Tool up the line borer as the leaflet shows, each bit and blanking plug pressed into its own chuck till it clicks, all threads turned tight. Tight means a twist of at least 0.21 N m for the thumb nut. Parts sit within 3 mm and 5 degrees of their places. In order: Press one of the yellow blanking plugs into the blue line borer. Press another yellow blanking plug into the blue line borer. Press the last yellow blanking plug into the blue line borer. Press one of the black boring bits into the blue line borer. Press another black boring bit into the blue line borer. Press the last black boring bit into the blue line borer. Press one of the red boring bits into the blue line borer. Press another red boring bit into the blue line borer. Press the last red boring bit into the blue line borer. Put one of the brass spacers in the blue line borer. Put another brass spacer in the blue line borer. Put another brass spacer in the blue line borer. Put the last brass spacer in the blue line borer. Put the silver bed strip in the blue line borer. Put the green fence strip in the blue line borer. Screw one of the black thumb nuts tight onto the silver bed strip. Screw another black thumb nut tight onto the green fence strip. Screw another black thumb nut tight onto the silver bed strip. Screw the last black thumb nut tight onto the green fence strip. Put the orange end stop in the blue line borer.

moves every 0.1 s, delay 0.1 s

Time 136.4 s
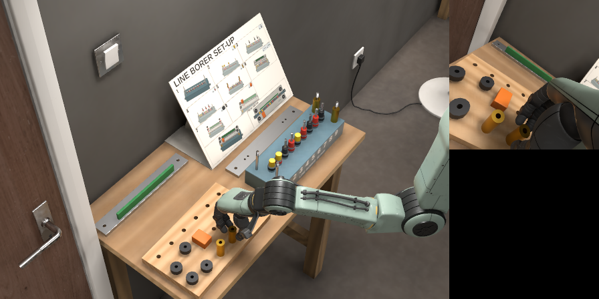C547 R504840492500600500426500568022t520536649i531577650m508577650r487549580e614799477

Rt500504500i500495500m500495500
Rt500498500i500495500m500495500
Ri499500500m500495500
Rt500505499i499498499m500500499
Rt501512498i499497499m500500499r500500497
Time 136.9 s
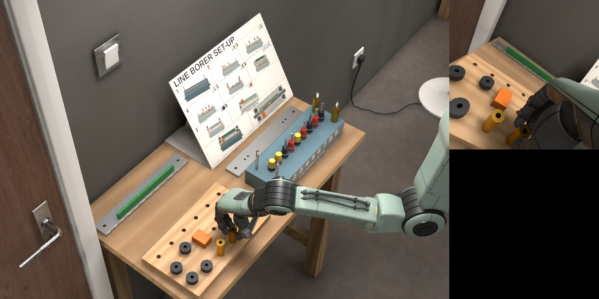C547 R504840492500600500426500568016t519536649i530572650m508570650r487549580e614799477

Rt501512497r500500496
Rt501509498i500496499m500498499
R499499500t501507498i499495498m500497499r500500497
R500498500i499494498r500500497
R500496500r500500497
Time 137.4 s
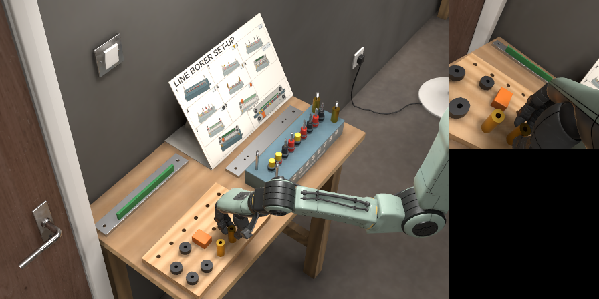C547 R504840492500600500426500568013t519541648i531573650m508572649r487549575e614799477

R500494500r500501497
R500493500r500501497
R500491500
R500484500t502508498r500501497
R500477501i499494498m499497498
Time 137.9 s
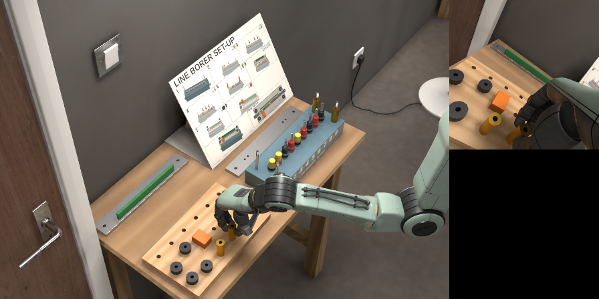C547 R504836492500600500426500568013t519540648i531573650m508572649r487550570e613799477

R501466504t502510497m499496498r500501498
R503458509i499493498r500501499
R505456517m500497499
R508459526
R510467534
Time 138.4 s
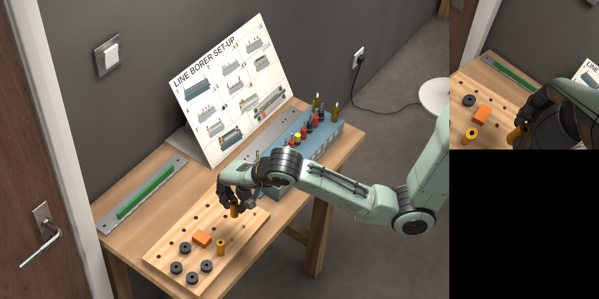C547 R506816497499600500426499567011t519541648i531573650m508571649r486551568e608799478

R513476540
R514485545
R515491547
R515496547
R515499547
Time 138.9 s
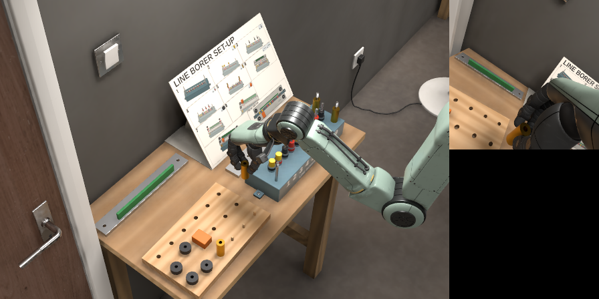C547 R513806521500600500426500567011t519541648i531573650m508571649r486551568e606798483

R515500546
R514500543
R512501535
R509504525
R504508513
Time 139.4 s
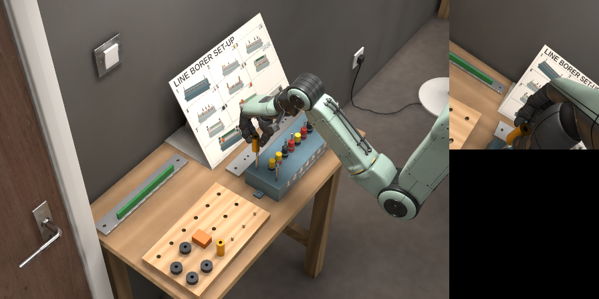C547 R520807544500600500426500567011t519541648i531573650m508571649r486551568e606798489

R501510504
R500507500
hold
Rt503509497i498492497
hold
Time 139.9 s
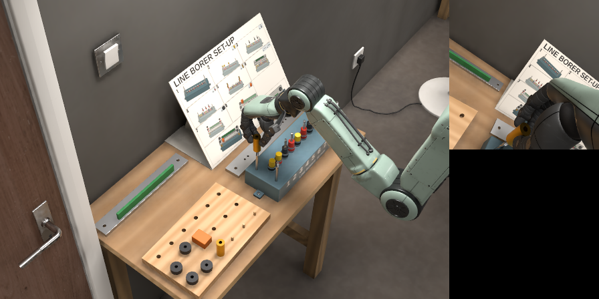C547 R520810546500600500426500567011t519541648i531573650m508571649r486551568e607798489

hold
R502500499500500501500
R502500499500500502500
R503500499500500503500
R503500499500500503500
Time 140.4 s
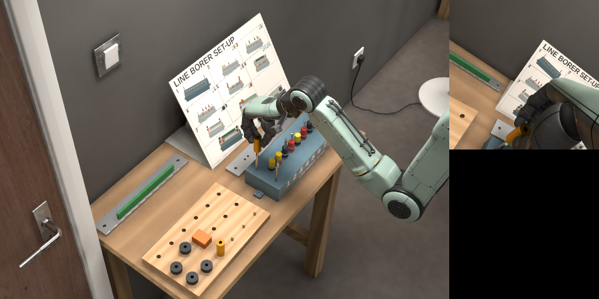C547 R521810546498600500426498567011t520541648i531572650m508570649r486551568e608798488

R501503500
R500506500
R500507500t502510498m500499500
R500506500
hold
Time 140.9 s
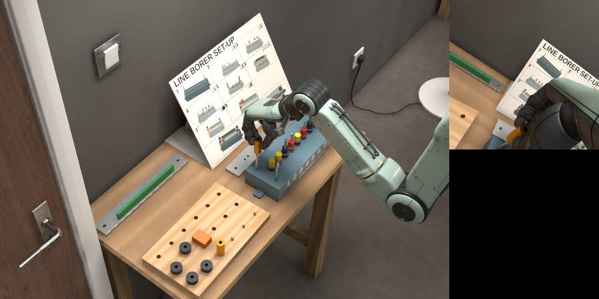C547 R521813546496600500426497567011t520541648i531572650m508571649r486551568e611799487

hold
hold
R500509500
R500519500
R501526500
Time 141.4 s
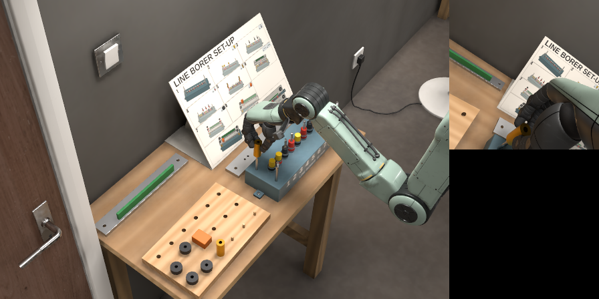C547 R521817546496600500426497567011t520541649i531572650m508571649r486551568e612799486

R501528500
R500524500
R500518500
R501513499
R501509499
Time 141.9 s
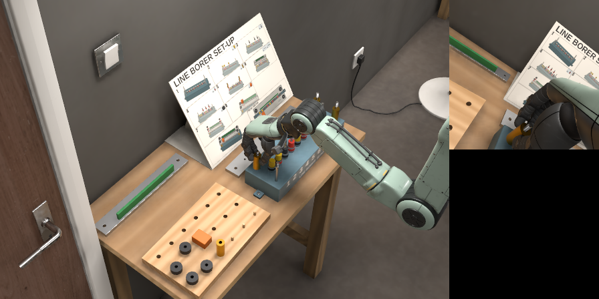C547 R521829546496600500426497567011t520541649i531572650m508571649r486551568e616799483

R500505500
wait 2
Rt501507498i499494498
R500499500t500502500i500498500m500499500
Rt500499500i500501500m500501500
hold
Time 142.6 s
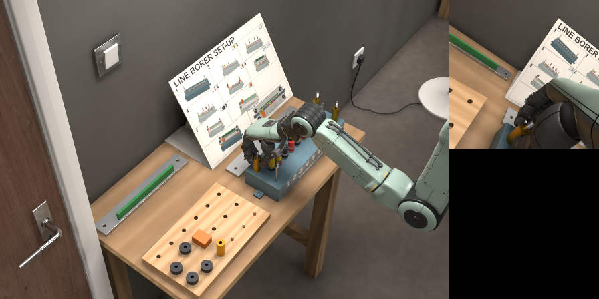C547 R521831546496600500426497568013t520540649i531573650m508572650r486551568e617799482

Rt500499500i500501500m500501500
Ri500501500m500501500
Rt500497500i500503500m500504500
Rt500495500i499506500m500507500r500499503
Rt500495500i499504500m500505500r500498507
Ri500501500r500497508
R500492500i500499500r500499507
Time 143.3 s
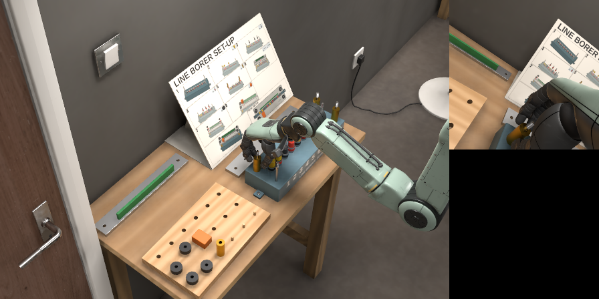C547 R521831546496600500426497568025t519535649i531579650m508578649r487550571e617799482

R500480500r500500505
R500470499r500500503
R499464496
R494472486500498500500
R488485472500496499500
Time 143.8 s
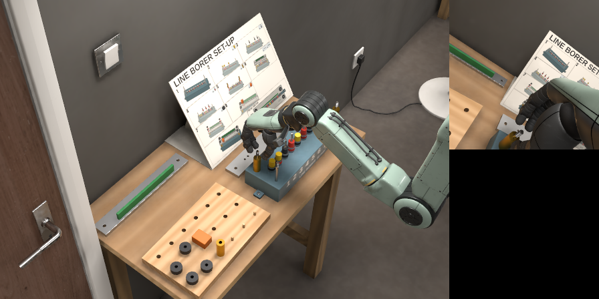C547 R521819545495600500426496568025t519534649i531578650m508579649r487548579e614799484

R483495459500495498500
R480499451500494499500
R479500449500494499500
R479500449499494499500
R479500449499494499500
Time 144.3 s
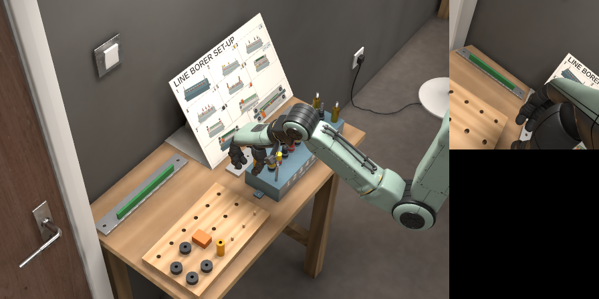C547 R512815523497600501420497560025t519534649i531578650m508579649r487548579e612799482

R479501449499494499500
R479504449499493499500
R480509450499491498500
R482520456499493499500
R484532463499496500500
